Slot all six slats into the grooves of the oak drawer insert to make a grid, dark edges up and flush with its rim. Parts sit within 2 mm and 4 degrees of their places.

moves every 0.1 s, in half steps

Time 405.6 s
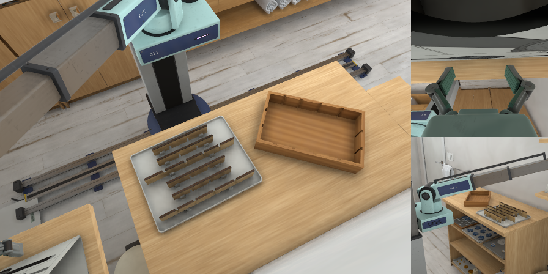C562 R387638255500600500409500459096e394587278

hold
R513494510
R531488524
R558480544
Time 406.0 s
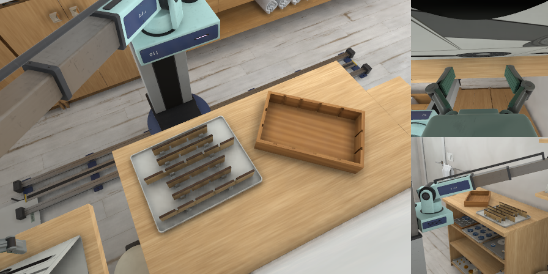C562 R390637257500600500409500459096e396587280

R584474557
R601478564
R613482563500500500460
R618490559500508500460
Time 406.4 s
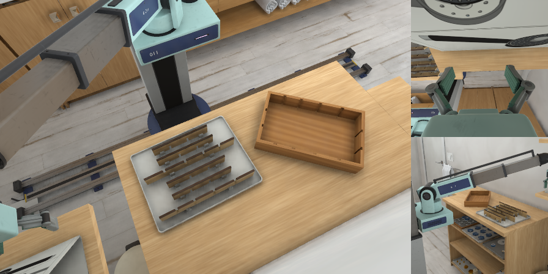C562 R405634267500600500409500459096e410584290

R620494555500520500460
R614498551502536499460
R611500547502552499460
R607502545502564499475
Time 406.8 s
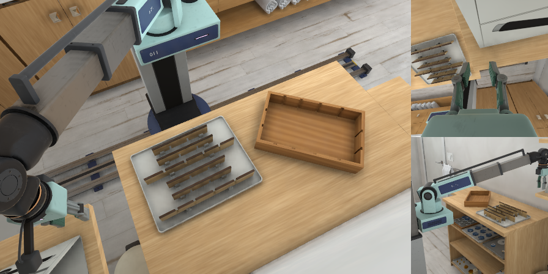C562 R425633276500600500403500475039e428583300

R604508544500570500500
R601518544500572500500
R599530541499572498500
R593544537499572498500
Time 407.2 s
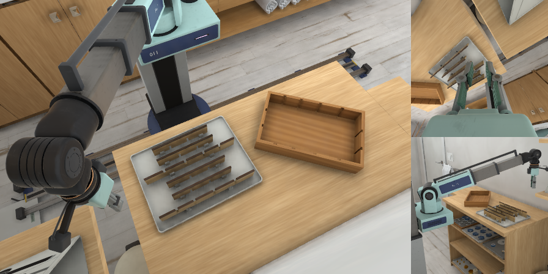C562 R444637284500600500403500522026e443586308

R588556534499572498500
R581570531500572500500
R573580527502572499500
R565586523502572499500
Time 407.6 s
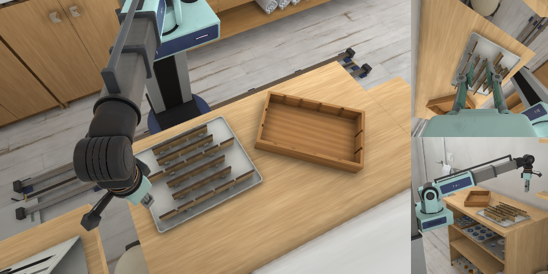C562 R457647289499600500417500556026e456596314

R561590521499572498500
R559590518499566498500
R557588519500558500500
R544574515500542500500
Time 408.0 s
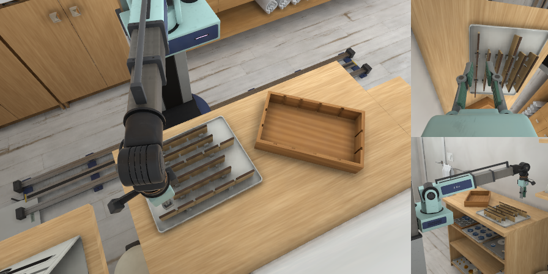C562 R468664293500600500449500586026e464609317

R526552508500524500500
R510530503
R501512502
hold
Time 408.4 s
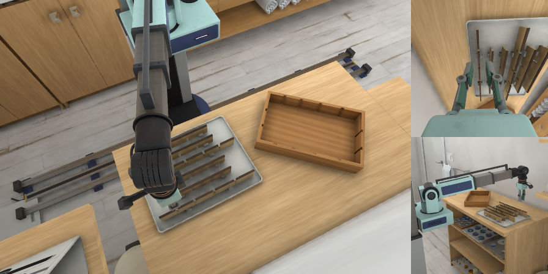C562 R470669294500600500455500589026e467615319

hold
hold
hold
B500505500
B500518500
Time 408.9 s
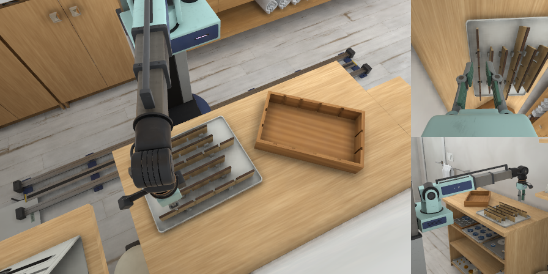C562 R471669295500600500455500589026e468615319

B500535500
B500547500
B500551500
B500545499
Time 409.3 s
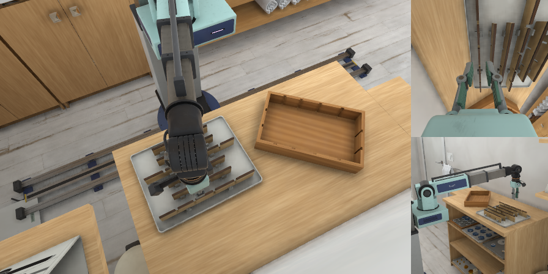C562 R486669302500600500455500589026e483615326

B500532499
B500515500
hold
hold
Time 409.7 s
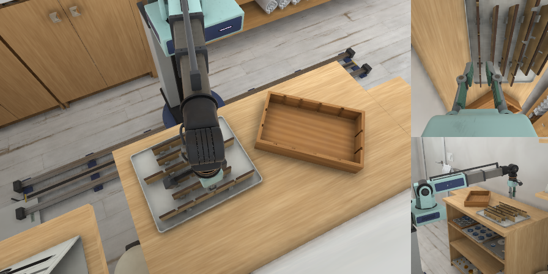C562 R494669305500600500455500589026e491615330

hold
hold
hold
R500528500
R500560500
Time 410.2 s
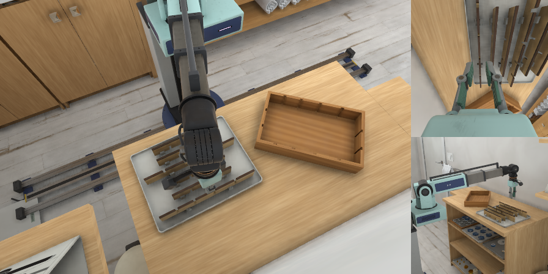C562 R494670305500600500455500589026e491616330

R500598500
R500616500500502500500
R500614500
R500598500
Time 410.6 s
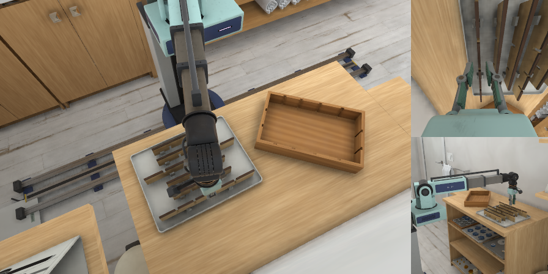C562 R494688305500600500456500590026e491632330

R500562500
hold
hold
R500500500500500500474
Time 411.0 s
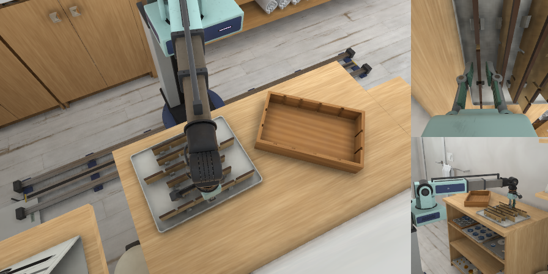C562 R494696305500600500456500590026e491638330

hold
hold
hold
hold
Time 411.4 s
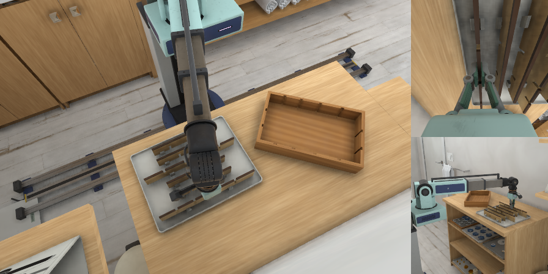C562 R494696305500600500456500590005e491638330

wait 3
R500478500
R500452500
R504418502
R512400506
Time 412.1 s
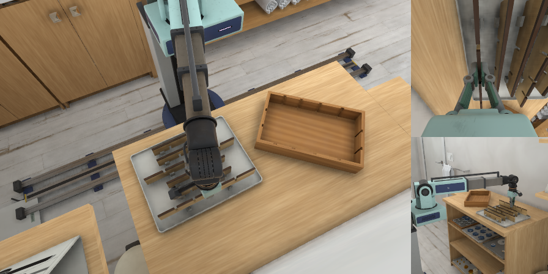C562 R494689305500600500456500590005e491633330

R539404521500506500500
R569424538500512500500
R597456552500520500500
R609478558502526499500
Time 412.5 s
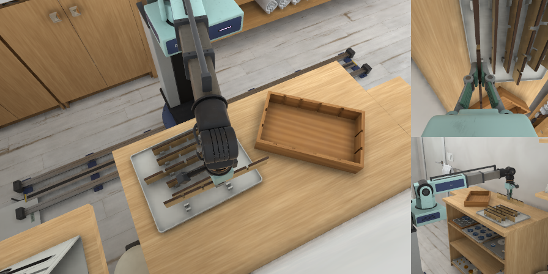C562 R504675310500600500461500592005e499621335

R615494559500530497500
R616498560500532497500
R617500562500532497500
R617500562500530497500
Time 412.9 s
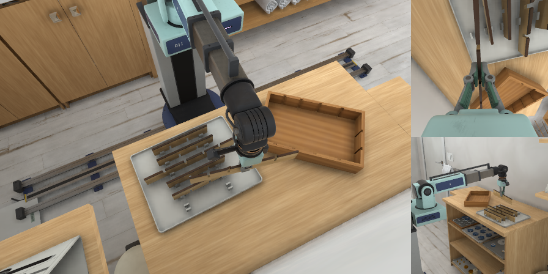C562 R521674319500600500476500597005e515620345

R617500562500530497500
R614500561500530497500
R614500561500532497500
R614500561500532497500
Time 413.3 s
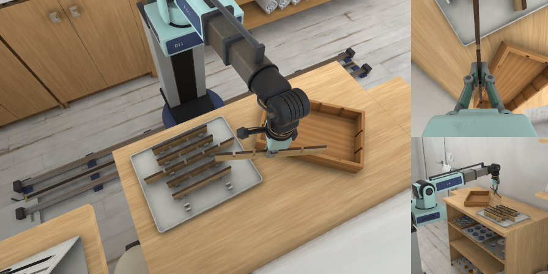C562 R543675332501600500497500600005e532620354

R616500560500532497500
R616500560500530497500
R616500560500530497500
R614502561500530497500
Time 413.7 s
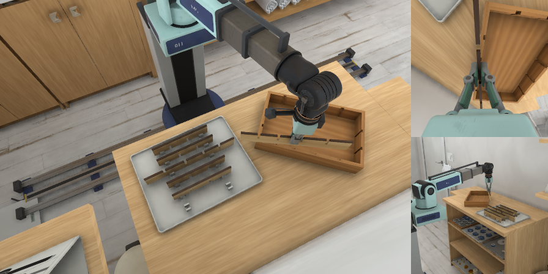C562 R563675342503600499516500599005e548620364

R606510557500526497500
R593518550499522498500
R563524533
R532522516
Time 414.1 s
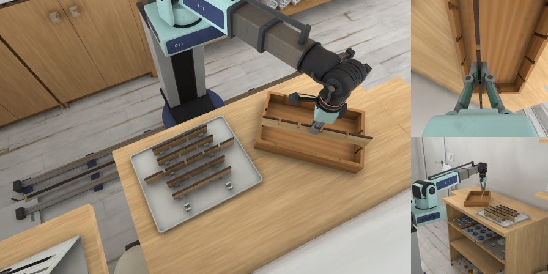C562 R578677351503600499528501596005e562622372

R508516504
R501506502502500499500
hold
R500500500
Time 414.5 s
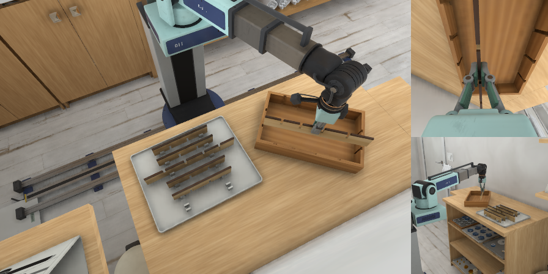C562 R580679352503600499530500596005e562624372

hold
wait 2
R500514500
R498526501
R496528501
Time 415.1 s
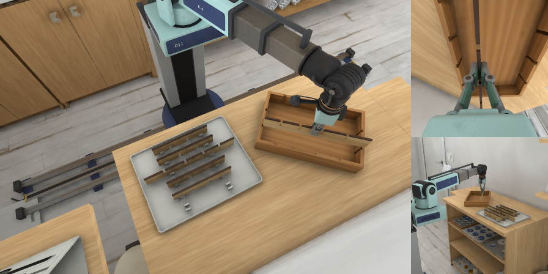C562 R580682352503600499530500596005e562626372

R494522502
R496518501500500503500
R498520501501500504500
R502528499502500506500
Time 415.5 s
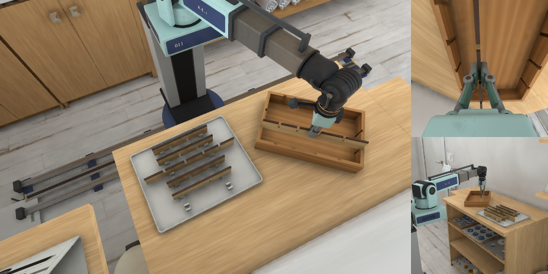C562 R580685352502600499530500596005e562629372

R503536500
R503542500502500503500
R503544500
R502538499
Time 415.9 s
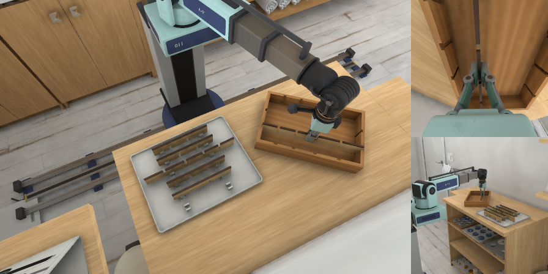C562 R580692352500600500530500596005e564635371

R500530500
R500518500
hold
hold
R500504500500500500520
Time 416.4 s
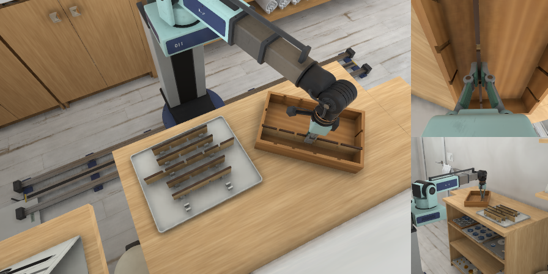C562 R580695352500600500530500596005e564638371

hold
hold
hold
R500494500
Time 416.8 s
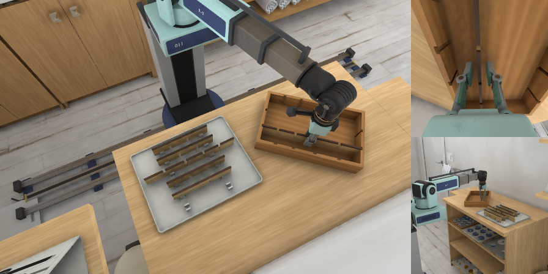C562 R580696352500600500530500596026e564638371

R500470500
R494444499
R469422496500496500500
R437420490500492500500
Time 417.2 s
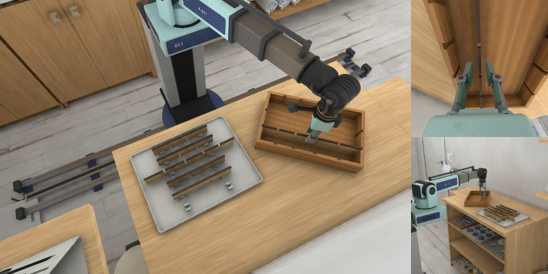C562 R579688352500600500529500596026e563632371

R401440485500484500500
R377468480500476500500
R364490480500470500500
R362498477500468500500
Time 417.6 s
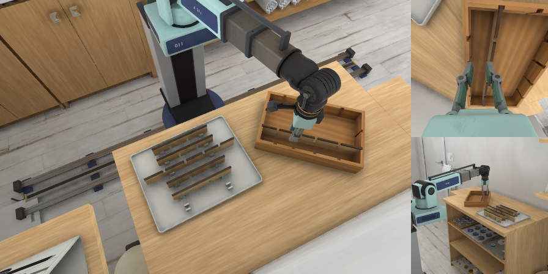C562 R563680349500600500519500598026e546625369

R360500478498468501500
R360500478498468501500
R360500478500468503500
R360498478501468502500
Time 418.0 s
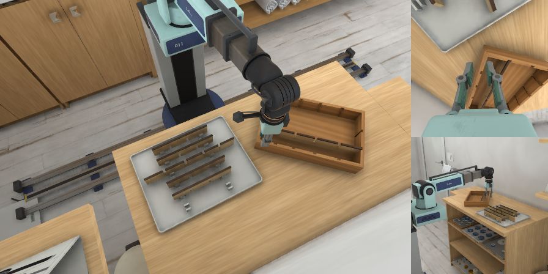C562 R536680344500600500498500600026e525625367

R362500477501468502500
R360500478500468500500
R360500478498468501500
R360500478498468501500
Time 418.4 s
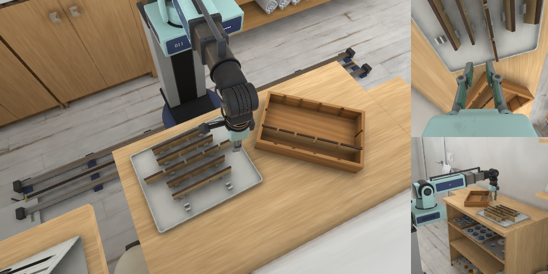C562 R512680340501600500479500598026e505625364

R360500478500468503500
R363504478501468502500
R373514481501472502500
R390524483500478500500
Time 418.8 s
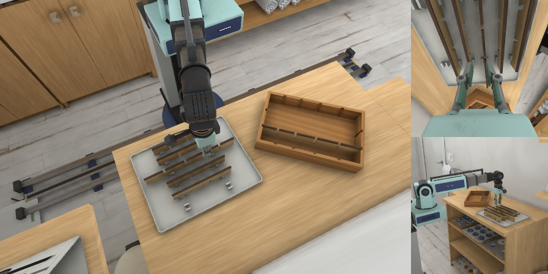C562 R489681336501600500461500592026e486626361

R426528488498486501500
R462526493
R490518497
hold
